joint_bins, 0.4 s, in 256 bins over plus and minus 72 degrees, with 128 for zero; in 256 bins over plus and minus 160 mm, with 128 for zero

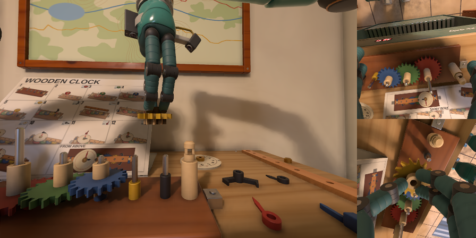R joints 117 37 -69 93 -69 98 63, 393 20 152, 0 0 -100, -93 -36 0, 9, tips 0 -20 145, 12 7 146, -12 5 146. L joints 102 74 -46 132 125 -105 -12, 276 184 166, 0 1 -100, 19 98 1, 126, tips 0 75 145, 12 -73 147, -12 -74 147. Torso joints 474. Base. Camera 197 -6 123, 100 -6 2, -6 -100 0

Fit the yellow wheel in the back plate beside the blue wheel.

128 121 124 130 126 121 150 0 128 128 128 128 128 128 128 128 128 128 128 128 128 128 128 128 255 128 128 128 128 128 128 128 128 128 128 128 128 128
